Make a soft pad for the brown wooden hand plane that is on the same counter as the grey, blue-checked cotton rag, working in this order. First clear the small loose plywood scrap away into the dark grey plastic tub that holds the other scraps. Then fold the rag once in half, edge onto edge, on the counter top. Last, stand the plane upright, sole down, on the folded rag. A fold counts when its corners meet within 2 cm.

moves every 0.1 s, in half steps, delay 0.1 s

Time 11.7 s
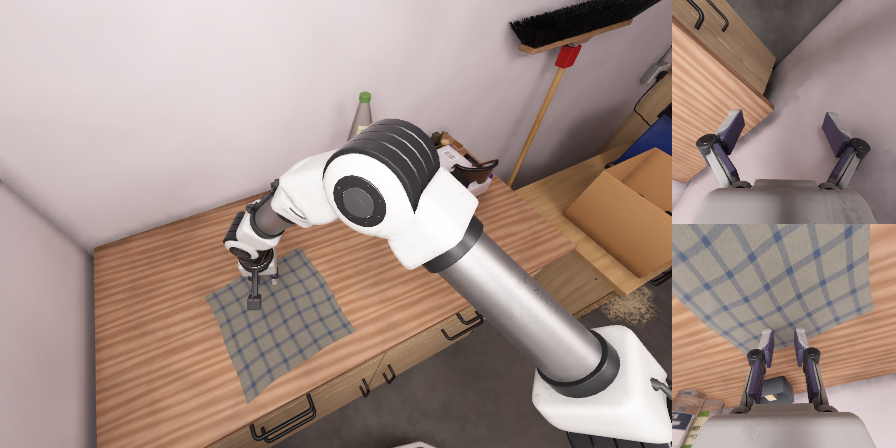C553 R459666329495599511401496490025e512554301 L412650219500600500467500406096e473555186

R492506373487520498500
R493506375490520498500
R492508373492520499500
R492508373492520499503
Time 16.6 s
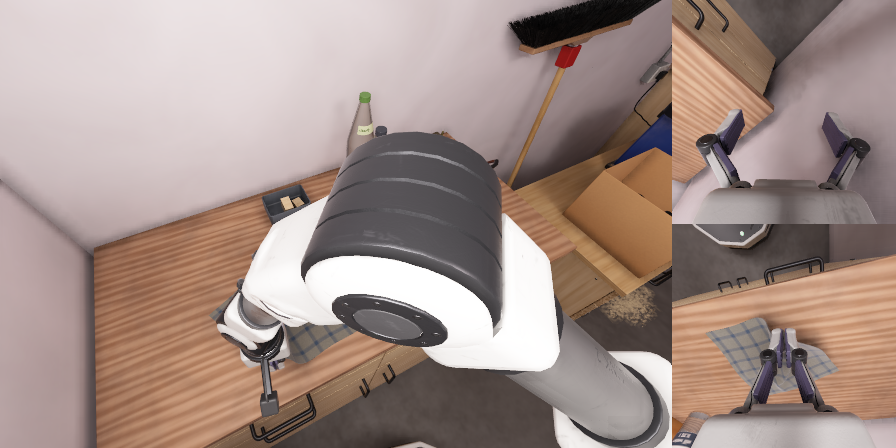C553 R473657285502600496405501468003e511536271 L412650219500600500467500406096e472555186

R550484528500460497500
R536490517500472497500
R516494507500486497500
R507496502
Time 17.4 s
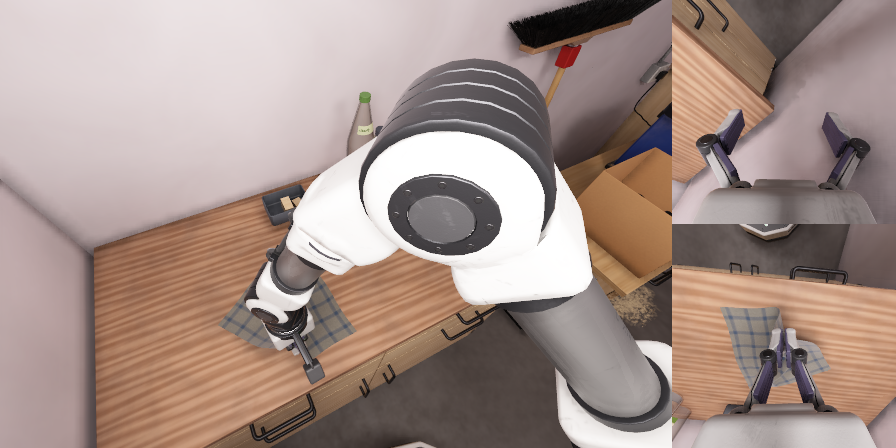C553 R482654291505600496416502446003e519532282 L412650219500600500467500406096e472555186

R508504501500494500500
R518512506499486498500
R533522511497472497500
R544532518496460495500
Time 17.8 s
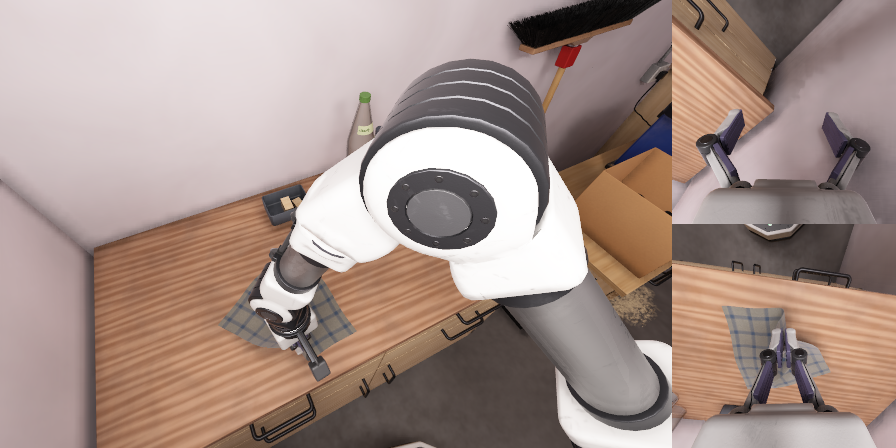C553 R484656292506600495420502440003e519532283 L412650219500600500467500406096e472555186

R558544524493452495500
R566556531493450495500
R570564535496450495500
R571570537498454494500
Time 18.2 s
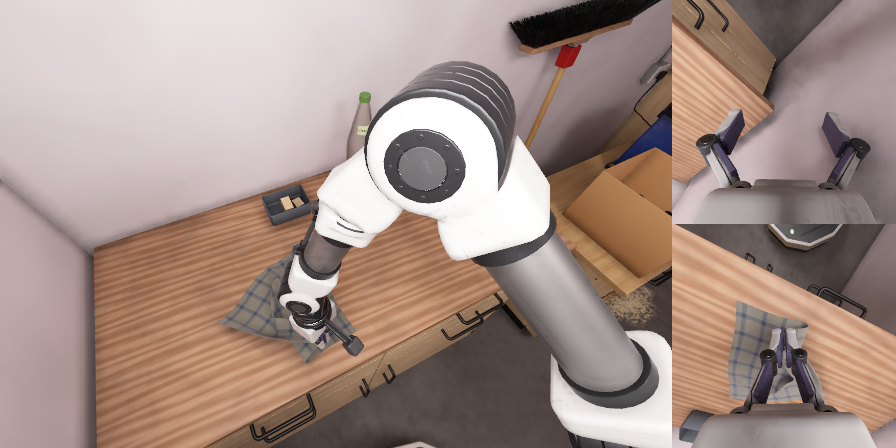C553 R493664296510599493439501421003e521538296 L412650219500600500467500406096e472555186

R563566533499464496500
R550554525500478497500
R540540519500488497500
R530528514
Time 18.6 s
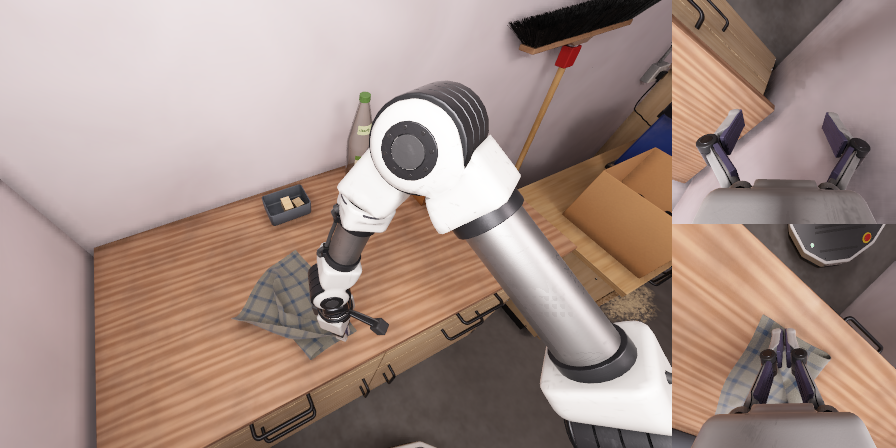C553 R506678304514599494461499408003e524548310 L412650219500600500467500406096e472555186

R521518509502498499500
R513508502503500500523
hold
hold
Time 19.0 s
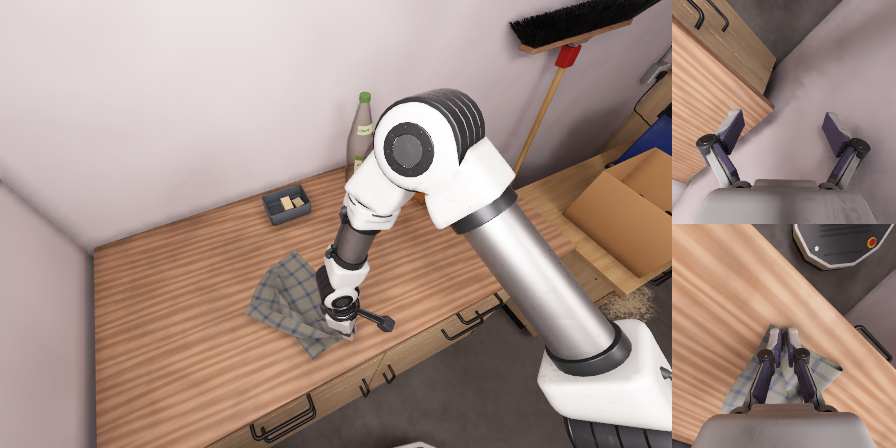C553 R509681306514599494462500407008e526553315 L412650219500600500467500406096e472555186

hold
hold
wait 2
R503488497
R503470497500500500504
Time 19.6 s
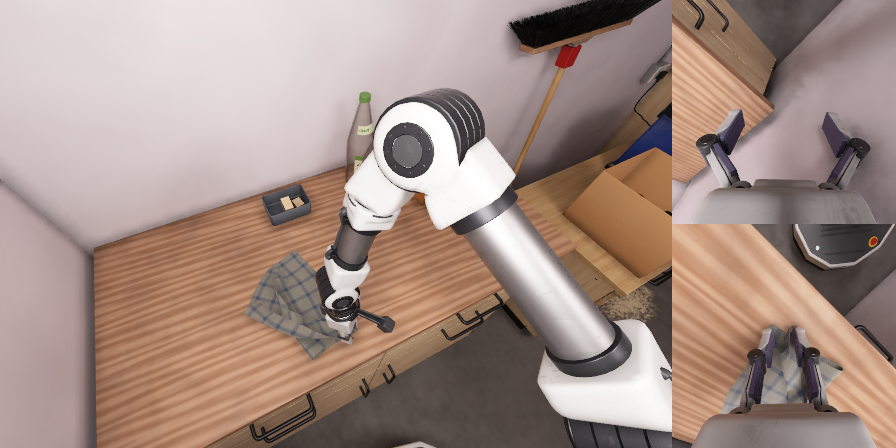C553 R509681306514599494462500407026e526553315 L412650219500600500467500406096e472555186

R496448498
R484436500501504502504
R460440503501510502500
R433456507503518503504
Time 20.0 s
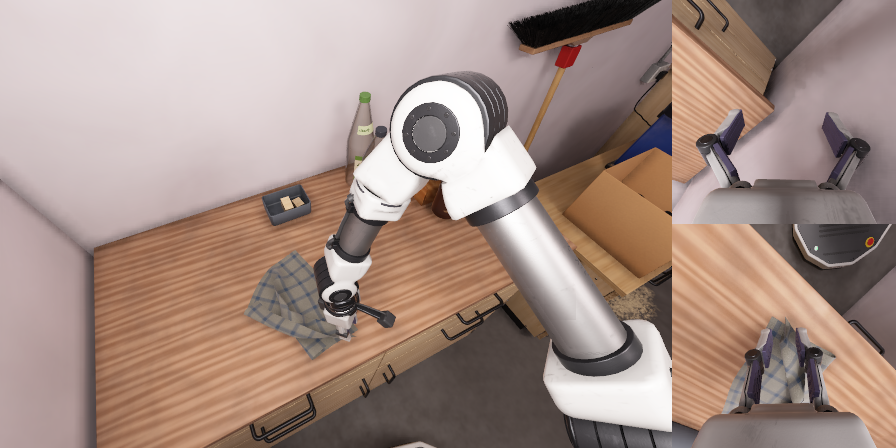C553 R508674306514599494462500407030e531546314 L412650219500600500467500406096e472555186

R408472513504522505500
R396484517504524505504
R391488517504526507500
R391490517504526507503
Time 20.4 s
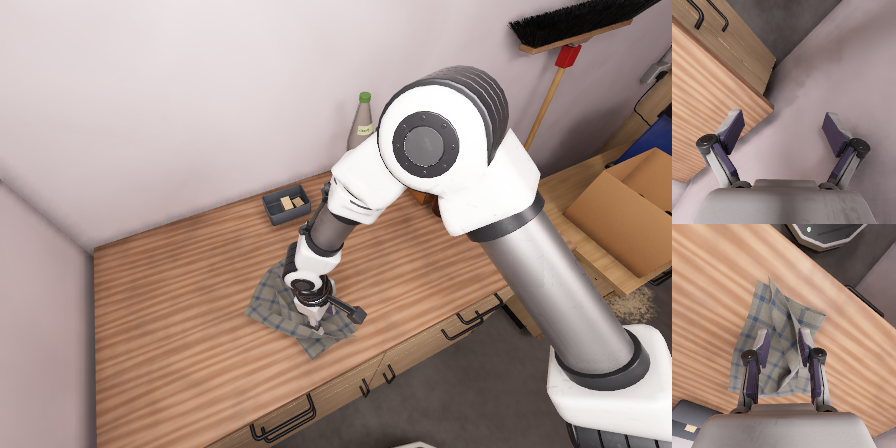C553 R492666308511599495450502414038e524543305 L412650219500600500467500406096e472555186

R391490517505526509500
R391490517505526509504
R388488517505528509500
R388490517506528508503
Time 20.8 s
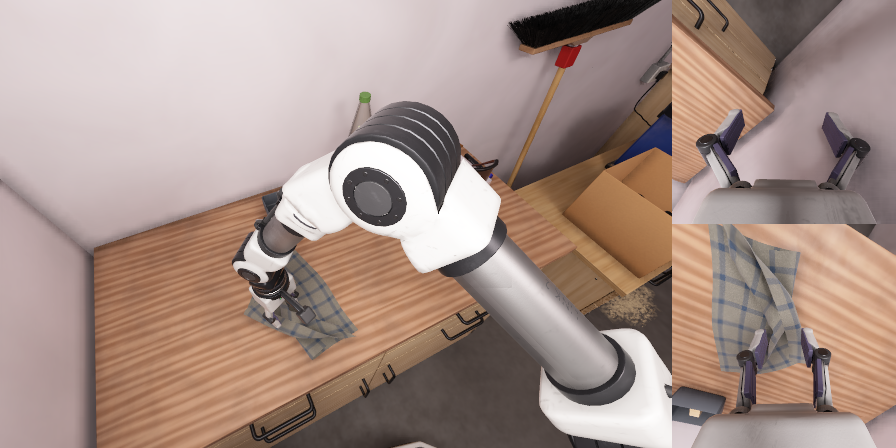C553 R470664312506600496435501424046e513548297 L412650219500600500467500406096e473555186

R394490517505526506500
R402492515504524507500
R418492512504520507500
R441494508504514507500
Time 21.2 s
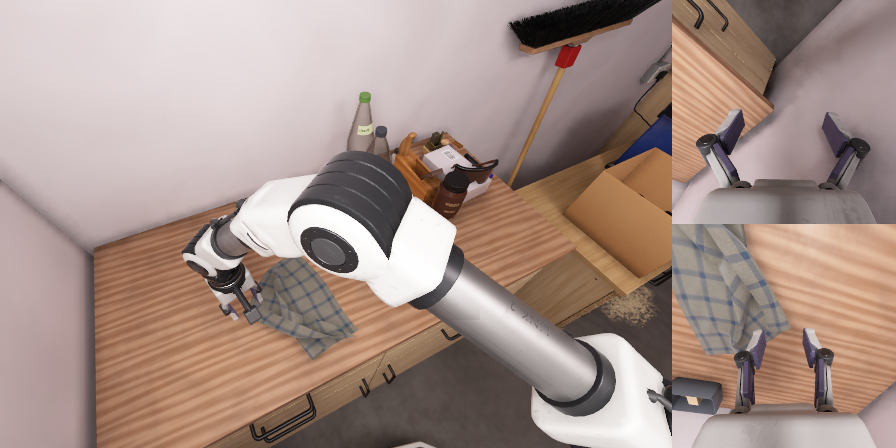C553 R449663315503600499423501436049e504558292 L412650219500600500467500406096e473555186

R467496504504508505500
R488498502501504502504
hold
hold
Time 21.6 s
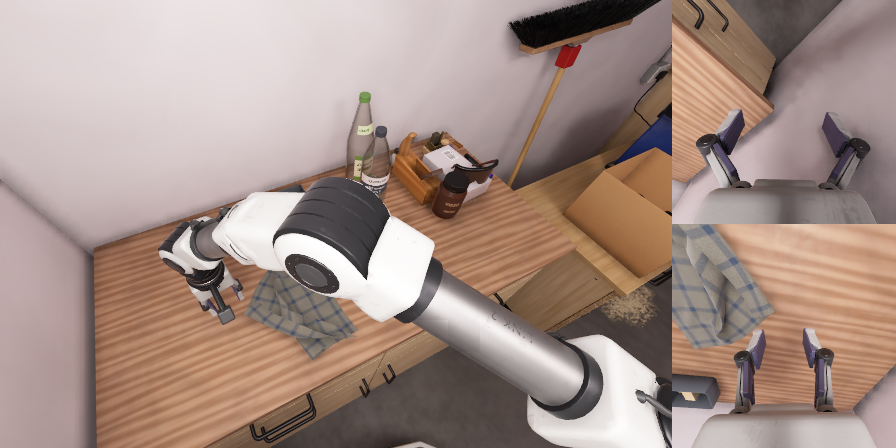C553 R440662316500600500419500442052e501563290 L412650219500600500467500406096e473555186

R503500497501500502497
hold
hold
hold
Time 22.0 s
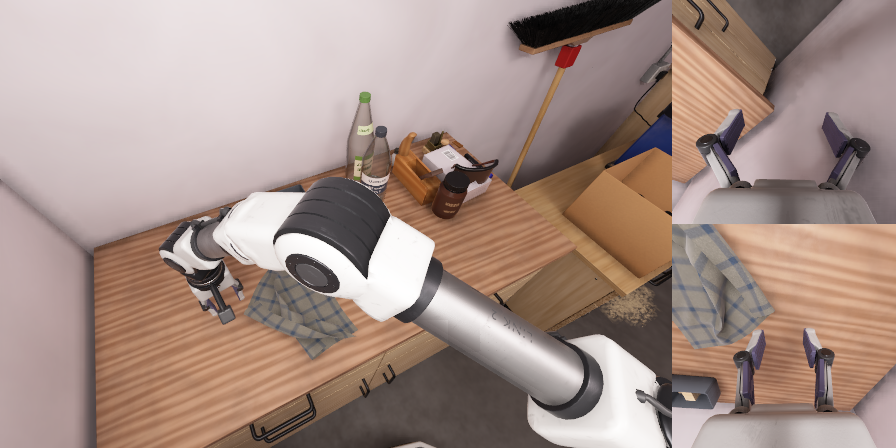C553 R440662316500600500419500442050e501563290 L412650219500600500467500406096e473555186

R507504502500508500500
R514514507500516500494
R523528512500524500500
R529534515500528500495
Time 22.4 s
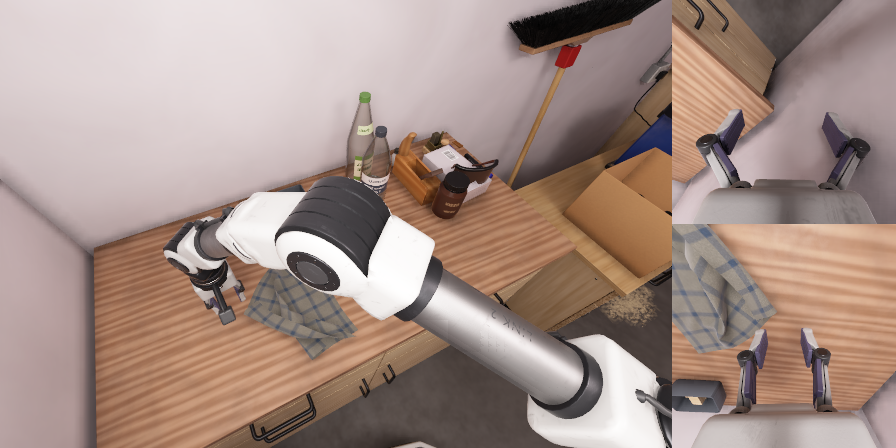C553 R441664317500600500415500448044e501563291 L412650219500600500467500406096e473555186

R530538517500532500500
R531538518501534502496
R530538517500534500500
R530536517500534500500
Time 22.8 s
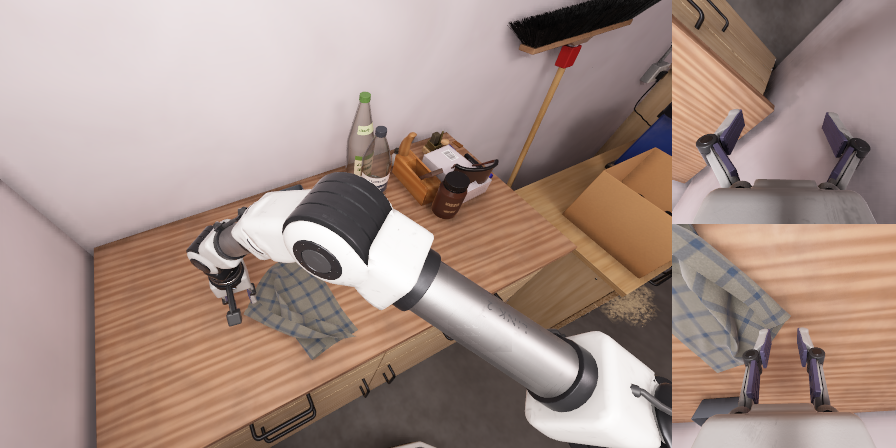C553 R447672321500600500406500467034e502566295 L412650219500600500467500406096e473555186

R524534513500528500500
R521532509502522499500
R512530505503512500500
R508526501501506502503
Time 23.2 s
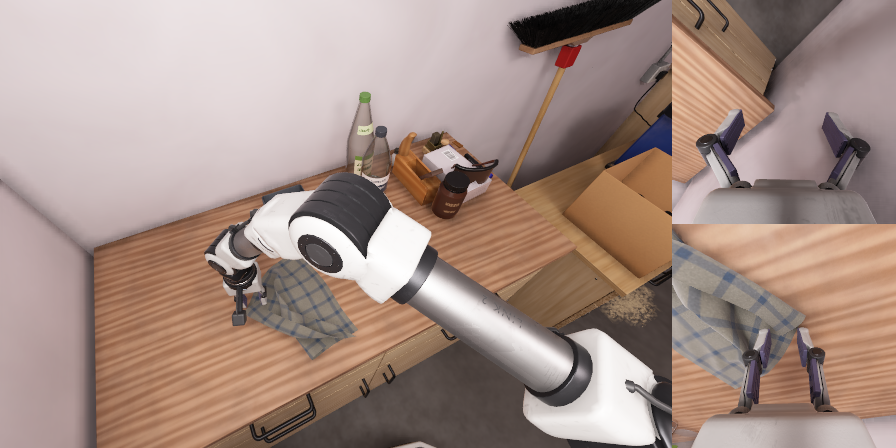C553 R451679324500600500401500485034e503569299 L412650219500600500467500406096e473555186

R503516497
R502504496500500500485
hold
R503496495500500500490
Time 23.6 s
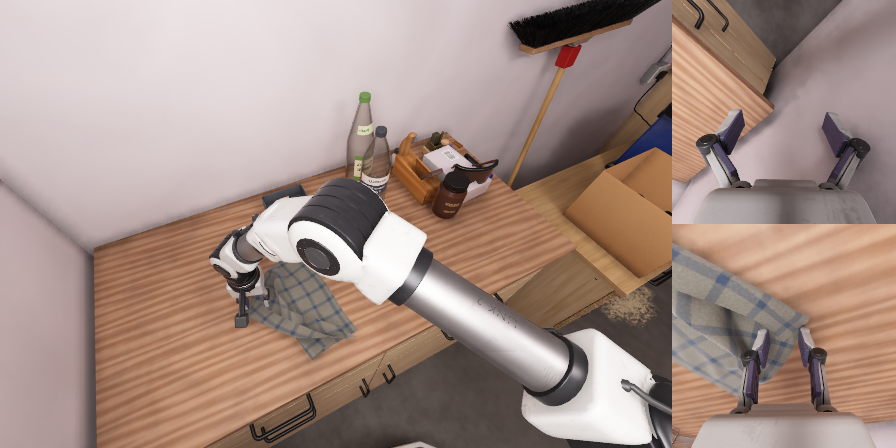C553 R451682324500600500401500486037e503572299 L412650219500600500467500406096e473555186

R503496495500500500490
R503498495500500500490
R500498494
R500500494500500500490
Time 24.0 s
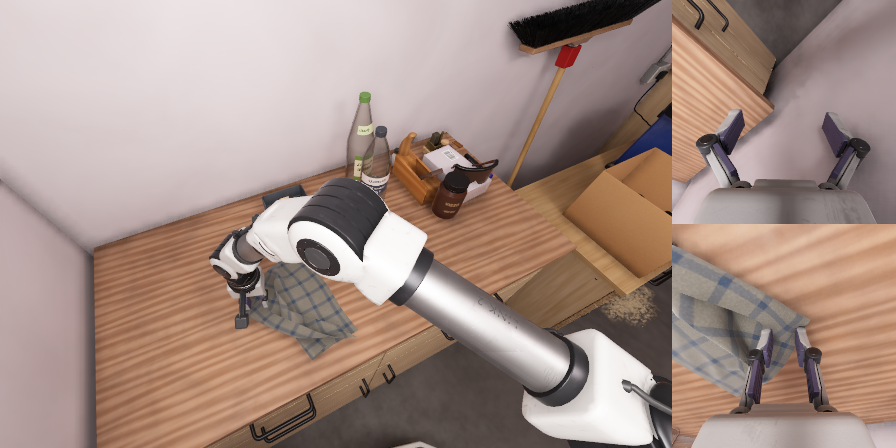C553 R452682324500600500401500486028e503572299 L412650219500600500467500406096e473555186

R502498496500500500490
R503498497500500500491
R503496497501500502491
R502498496501500502495
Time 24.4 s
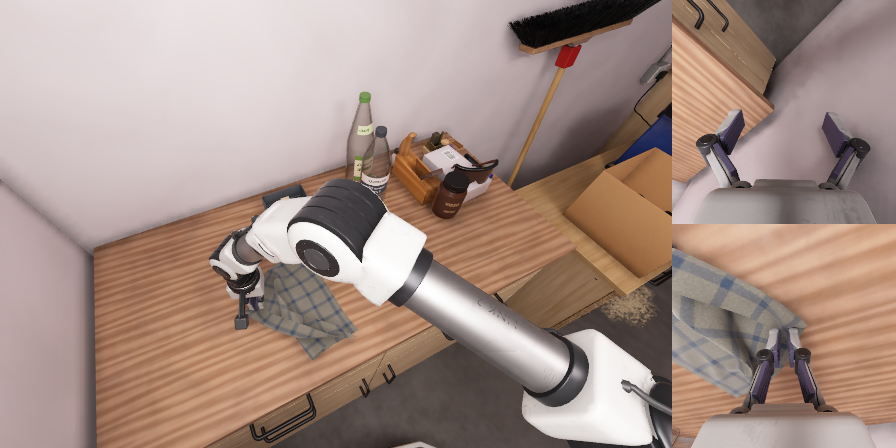C553 R452682324500600500401500486007e502572299 L412650219500600500467500406096e473555186

hold
hold
hold
R504482502500502500500
R508466506
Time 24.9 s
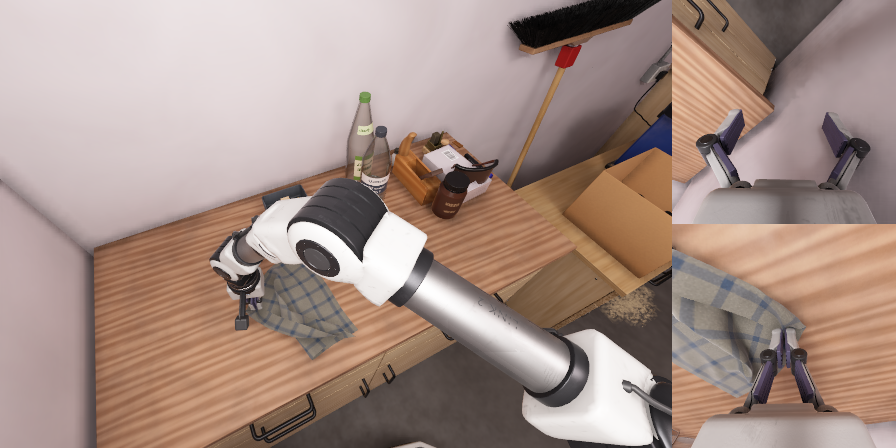C553 R452683323499600500401499486002e502571299 L412650219500600500467500406096e473555186

R514444517500506500500
R521430522500510500500
R526418533500514500500
R532420541502516499500
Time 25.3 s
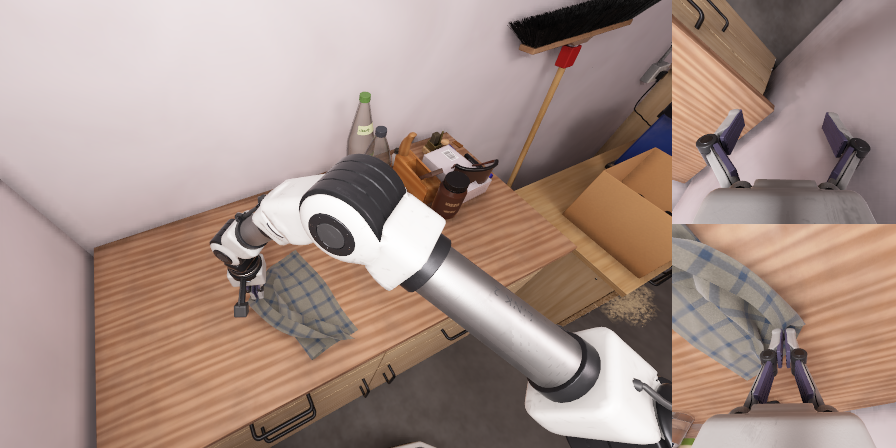C553 R454674327499600500401499490002e506565301 L412650219500600500467500406096e473555186

R535428547500516497500
R535440544500516497500
R527456535500512500500
R519470523502508499500
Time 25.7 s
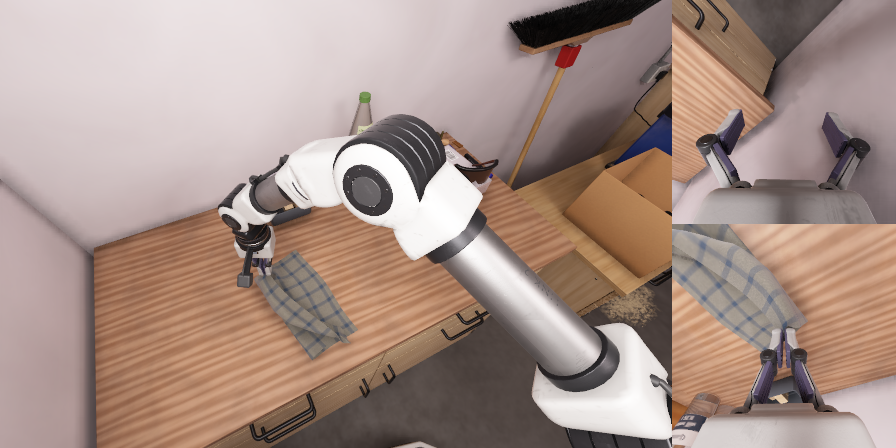C553 R460659337499600500400499501002e515556307 L412650219500600500467500406096e473555186

R511484509502504499500
hold
hold
hold
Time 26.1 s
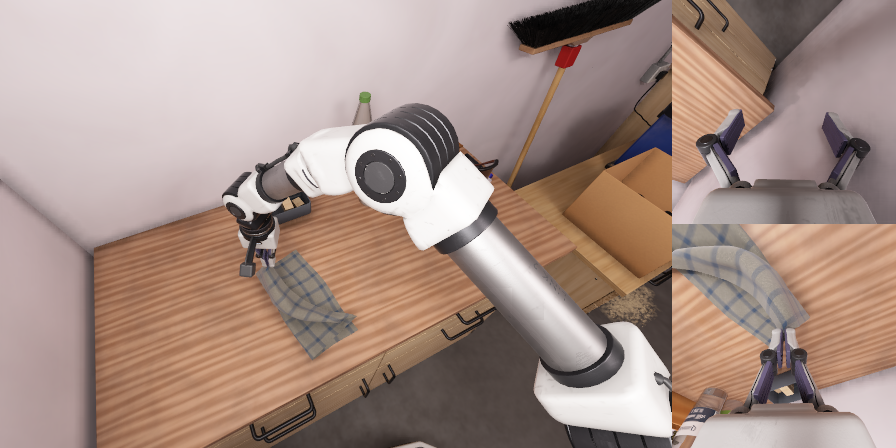C553 R462656339500600500400500504002e519554309 L412650219500600500467500406096e472555186

hold
hold
hold
R509504511500504500500
R518514527500506500500
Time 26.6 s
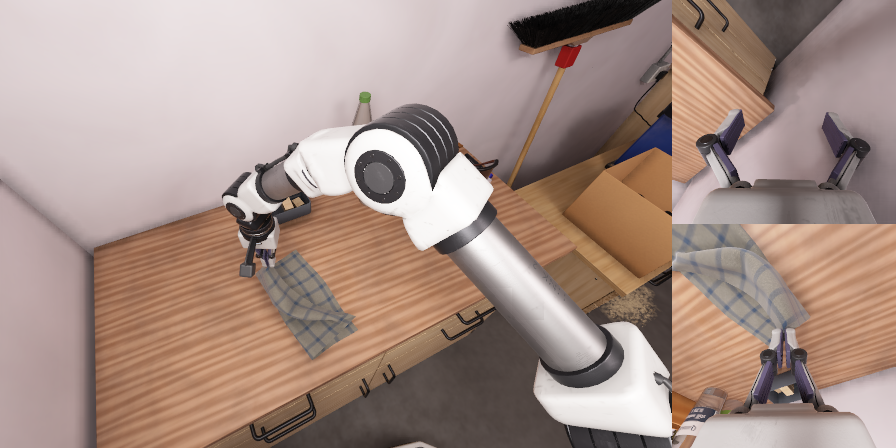C553 R462656339500600500400500504002e518554309 L412650219500600500467500406096e473555186

R532526549500508500500
R539536564500510500500
R541550570500512500500
R537560565500512500500
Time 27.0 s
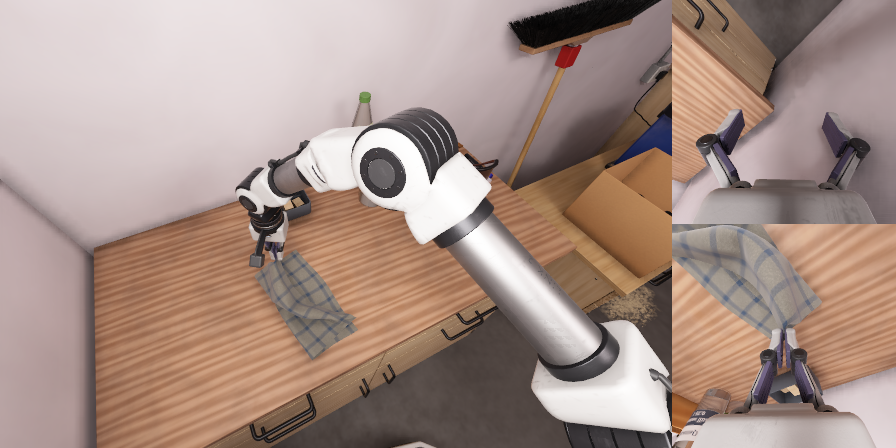C553 R465660346500600500400500508002e521559315 L412650219500600500467500406096e473555186

R529560549503510500500
R519552534503508500500
R511544522
R510540515
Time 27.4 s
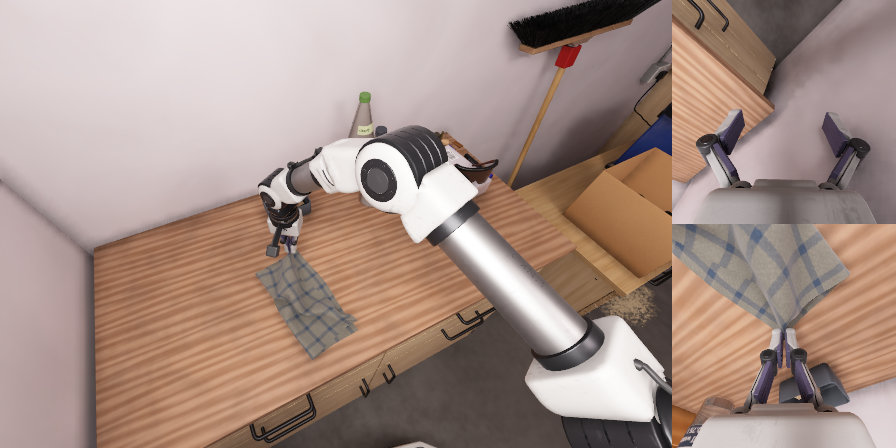C553 R472673359500600499401500516002e522569321 L412650219500600500467500406096e472555186

R508534512
R505528509
R503516503
R502504499501500502524
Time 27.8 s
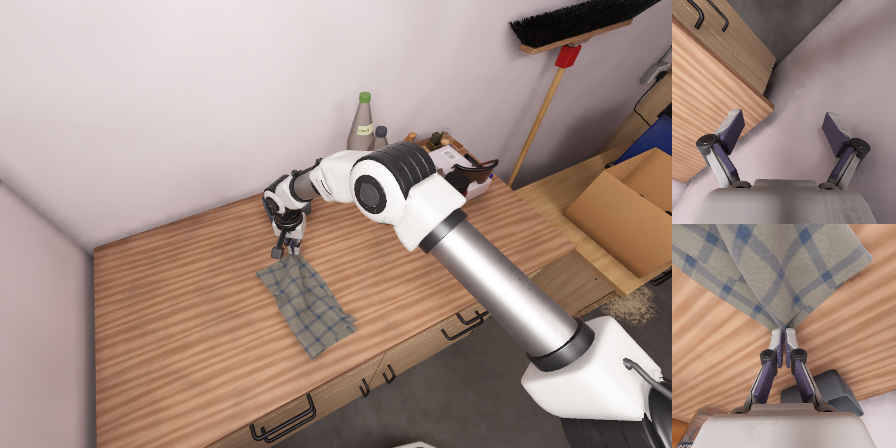C553 R473680362500600500401500517002e521576322 L412650219500600500467500406096e472555186

R502498496
hold
hold
hold
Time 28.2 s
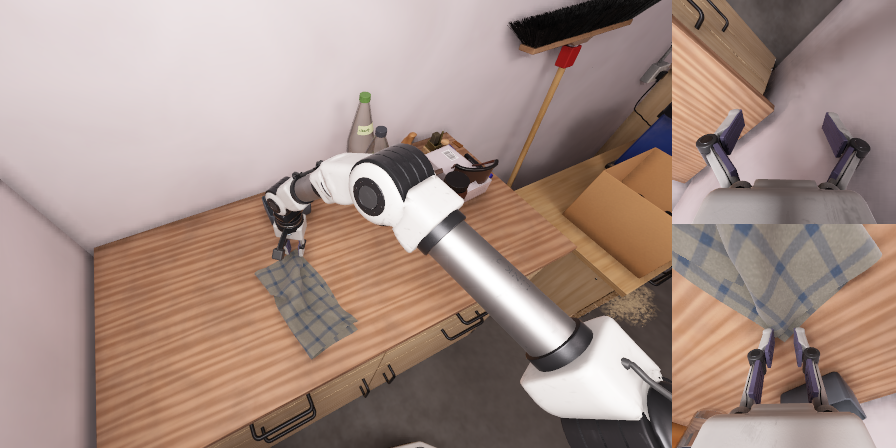C553 R473681362499600500401499517026e521577322 L412650219500600500467500406096e472555186

hold
R503494497
R502480496
R502464496500500500505
R503444495
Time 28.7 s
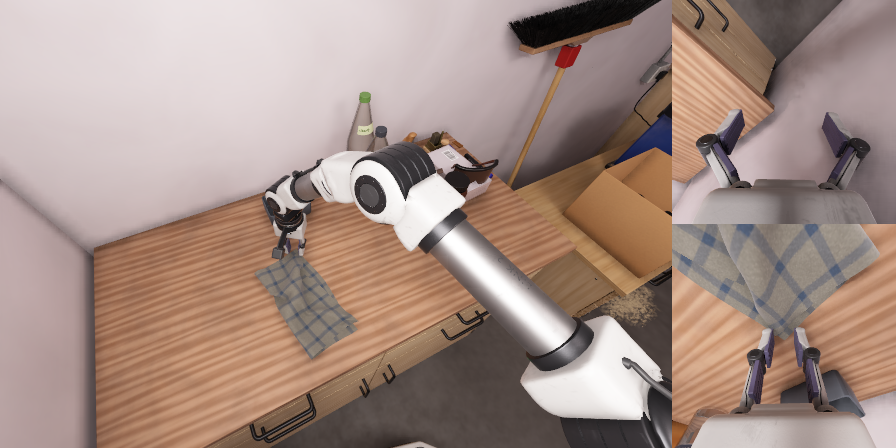C553 R473679362499600500401499517027e521576322 L412650219500600500467500406096e472555186

R508428491500500500506
R514418480
R521414469500500497509
R525420465
